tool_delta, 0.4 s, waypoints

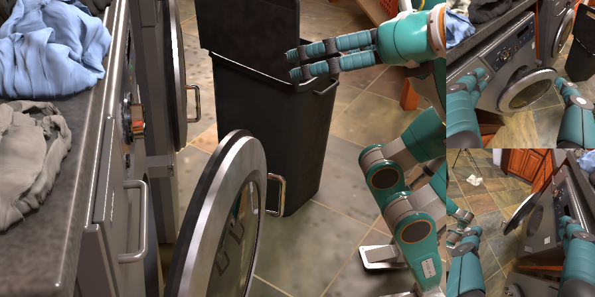R 41 349 1200, 6 55 -83, -87 -37 -31, 126, tips 0 -75 146, 12 74 147, -12 74 147. L 133 328 616, -68 50 54, 71 26 66, 116, tips 0 67 146, 12 -66 147, -12 -66 147. Camera 1385, -1 61 79, 100 2 0

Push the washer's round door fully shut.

R500500500 L461538572495485505478t500488500i500510500m500510500
